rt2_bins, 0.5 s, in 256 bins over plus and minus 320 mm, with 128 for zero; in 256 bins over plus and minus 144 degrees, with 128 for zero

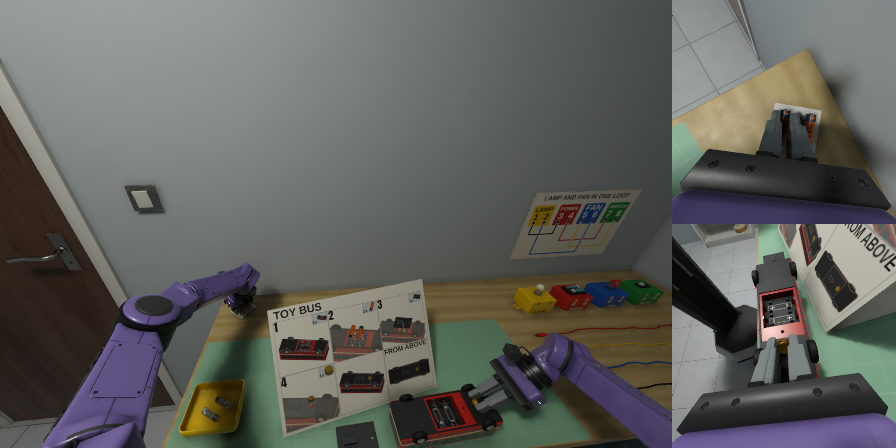R 552 -130 86, -41 63 -66, 83 55 0, 16. L 553 645 24, 6 42 -90, 99 -13 0, 13. Base. Camera 130 40 720, 79 38 -47, 43 -90 0

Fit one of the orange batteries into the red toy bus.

0 128 128 128 128 128 128 255 128 118 166 124 126 125 255 128 128 128
